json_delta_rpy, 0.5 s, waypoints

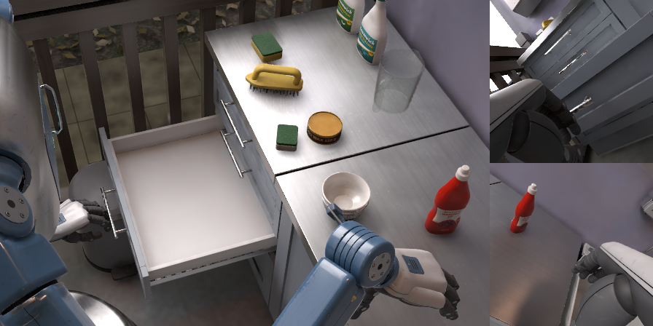R 741 -417 631, 0 0 -100, 100 0 0, 136, tips 21 -15 175, 30 148 177, 6 149 178, -18 150 173, -40 147 146. L 216 326 -1, 58 21 -79, -75 -25 -61, 14, tips 21 -48 177, 30 -84 178, 5 -82 177, -18 -85 173, -39 -88 155. Camera 268 -925 1748, 20 62 -76, 96 -26 4

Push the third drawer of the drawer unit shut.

{"right": {"position": {"x": 0.2, "y": -0.2, "z": -0.1}, "rotation": {"roll": 0.0, "pitch": -0.1, "yaw": 0.0}}, "left": {"position": {"x": 109.2, "y": 7.9, "z": 0.2}, "rotation": {"roll": 0.0, "pitch": 0.0, "yaw": -0.2}, "grip": 0.12, "thumb": {"thumb_x": 0.2, "thumb_y": 0.0, "thumb_z": 0.1}, "index": {"index_x": 0.0, "index_y": -0.2, "index_z": 0.1}, "middle": {"middle_x": 1.2, "middle_y": -5.1, "middle_z": 2.0}, "ring": {"ring_x": 0.0, "ring_y": -0.1, "ring_z": 0.0}}}
